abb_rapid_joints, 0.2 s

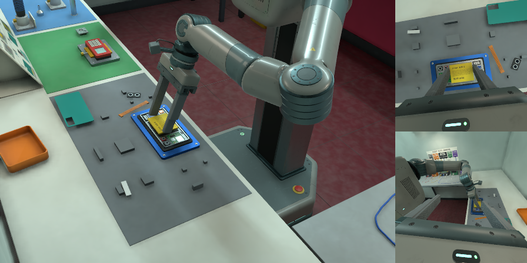R joints 50 34 -15 117 -61 89 -10, 468 -100 342, -21 91 -37, 96 11 -27, 128. L joints 73 47 -86 132 -126 89 85, 532 196 40, 36 0 -93, 0 -100 0, 72. Torso joints 660. Base. Camera 934 1023 754, -41 -66 -63, -86 50 4
T_ROB_R: MoveAbsJ [50.5,33.7,-15.0,116.9,-61.1,88.6,-9.9], vmax, fine, tool0;
T_ROB_R: g_MoveTo 128.0;
T_ROB_L: MoveAbsJ [72.7,46.7,-85.9,132.3,-125.6,89.5,84.5], vmax, fine, tool0;
T_ROB_L: g_MoveTo 72.1;
Set_torso [660.2];
Set_base [0.0,0.0,0.0];

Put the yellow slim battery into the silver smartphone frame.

T_ROB_R: MoveAbsJ [50.4,33.7,-15.0,117.0,-61.1,88.6,-9.9], vmax, fine, tool0;
T_ROB_L: MoveAbsJ [72.7,46.8,-86.1,132.2,-125.5,89.2,84.7], vmax, fine, tool0;
T_ROB_L: g_MoveTo 69.5;
